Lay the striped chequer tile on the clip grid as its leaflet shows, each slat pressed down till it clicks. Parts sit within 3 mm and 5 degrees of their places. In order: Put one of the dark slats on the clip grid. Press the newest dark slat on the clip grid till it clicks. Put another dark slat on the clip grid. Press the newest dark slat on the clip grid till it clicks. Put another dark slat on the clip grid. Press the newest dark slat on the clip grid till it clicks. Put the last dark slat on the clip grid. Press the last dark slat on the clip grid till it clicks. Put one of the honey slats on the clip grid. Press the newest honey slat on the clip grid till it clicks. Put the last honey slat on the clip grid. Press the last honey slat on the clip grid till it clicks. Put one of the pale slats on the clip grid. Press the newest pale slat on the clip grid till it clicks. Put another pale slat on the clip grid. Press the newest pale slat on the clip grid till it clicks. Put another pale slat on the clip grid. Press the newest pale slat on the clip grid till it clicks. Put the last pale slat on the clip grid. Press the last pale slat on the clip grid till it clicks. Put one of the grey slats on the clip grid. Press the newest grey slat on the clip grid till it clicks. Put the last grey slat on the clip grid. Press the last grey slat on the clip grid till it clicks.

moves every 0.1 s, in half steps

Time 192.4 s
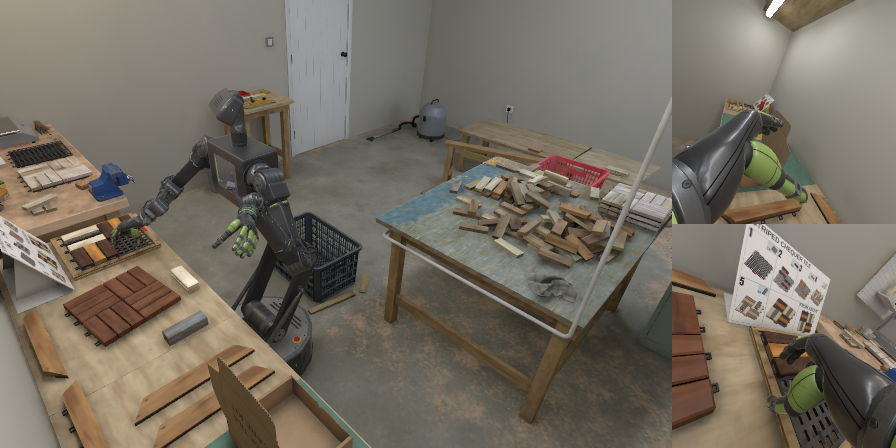C533 R287764607475595484405472484060t515509624i524584625m506585625r490540566l479540559e308741693 L422683495446535423431534564096t515512623i521394624m504394625r487393622l472396602e467742557

R618502445518454488500e509514445
R619500448519456487500e513512436
R619500450517460486500e519512428
R620500451515462485500e525512424
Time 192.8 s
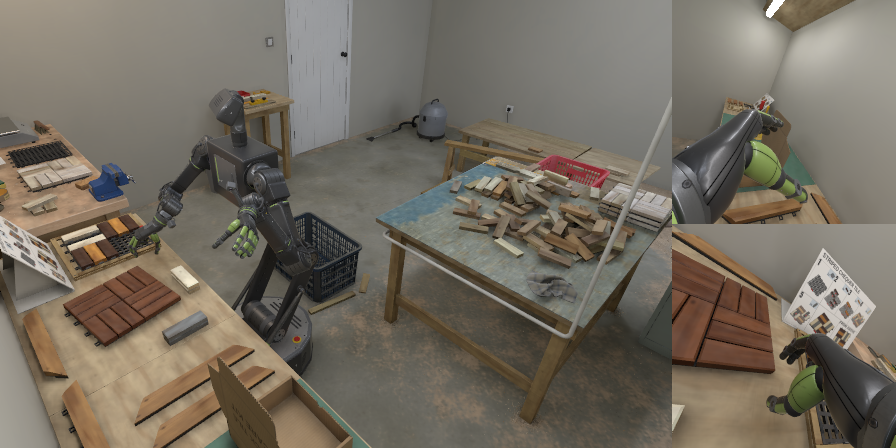C533 R313764596487599491414485451060t515509624i524584625m506585625r490540566l479540559e311744680 L422683495446535423431534564096t515512623i521394624m504394625r487393622l472396602e467742557

R622502451515464485500e533512421
R614502455512470488500e539510423
R603508460509478489500e541510433
R579514470506486492500
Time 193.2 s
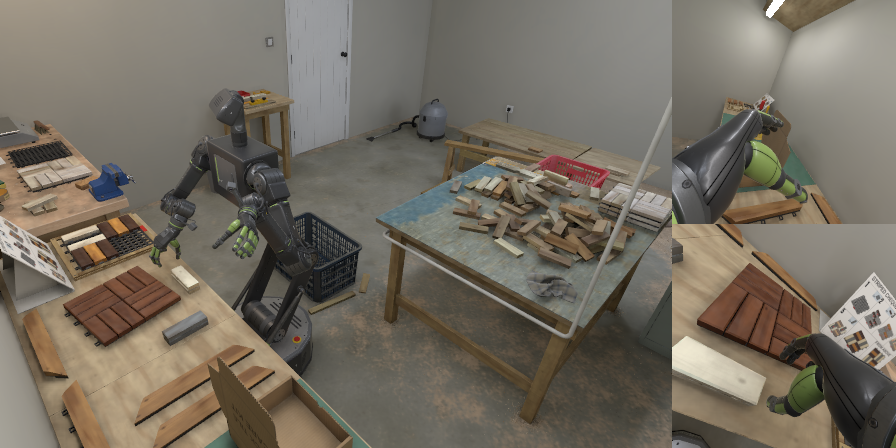C533 R338765586498600499426498432060t515509624i524584625m506585625r490540566l479540559e319746663 L422683495446535423431534564096t515512623i521394624m504394625r487393622l472396602e467742557

R547520484
R521520496
hold
hold
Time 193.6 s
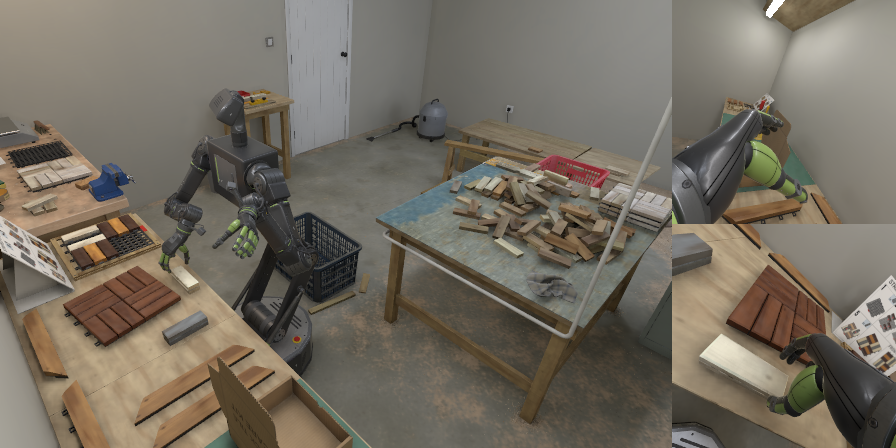C533 R345769583499600500428500431060t515509624i524584625m506585625r490540566l479540559e323748660 L422683495446535423431534564096t515512623i521394624m504394625r487393622l472396602e467741557

hold
hold
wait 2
R498498504
hold
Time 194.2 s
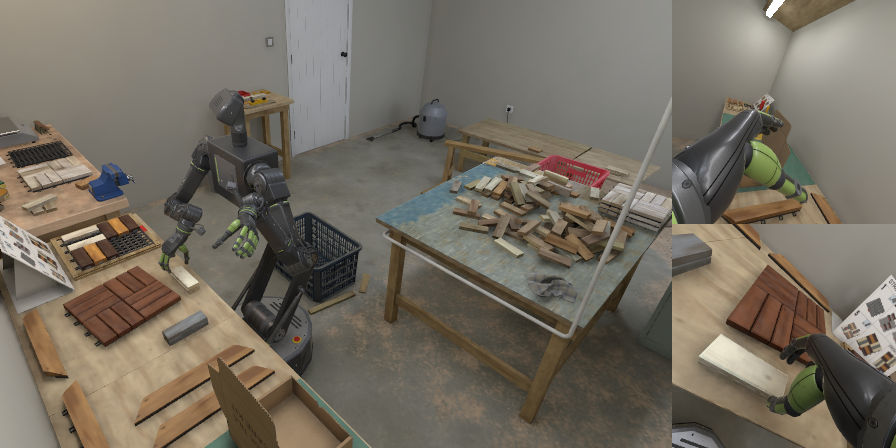C533 R345769583499600500428500431060t515509624i524584625m506585625r490540566l479540559e322748661 L422683495446535423431534564096t515512623i521394624m504394625r487393622l472396602e467742557

hold
hold
R512504492500498500500
R526512481t500501500
R535518472t500506500i500498500m500497500r500500499
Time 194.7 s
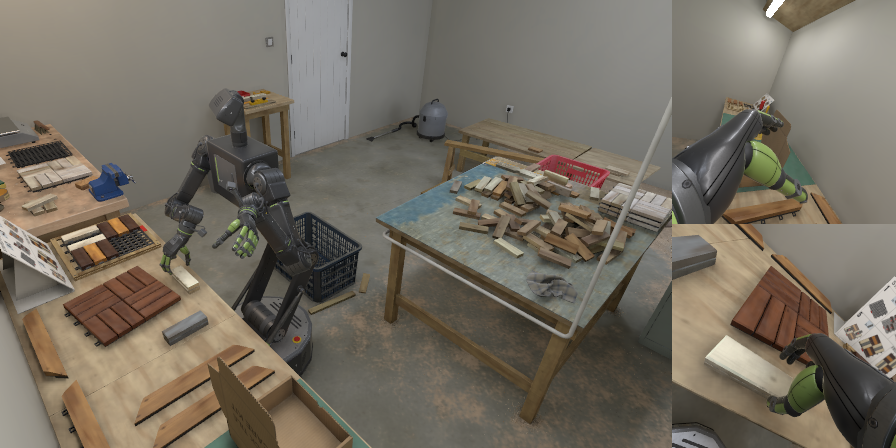C533 R347770581499600500429500430060t515509624i524584625m506585625r490540566l479540559e324748659 L422683495446535423431534564096t515512623i521394624m504394625r487393622l472396602e467742557

R535520470t500504500i500496500m500496500r500499500
R525520478498500499500t500511499i500494500m500494499r500500499
R513520490t499500500i500498500m500498500r500500501
R503512499t500498500
